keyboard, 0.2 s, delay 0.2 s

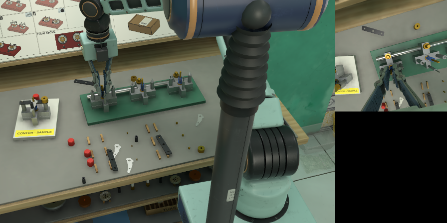R -176 890 1108, 0 100 0, 95 0 31, 12. Camera 979, 2 66 75, 100 -2 0

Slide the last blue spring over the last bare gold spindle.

> z15
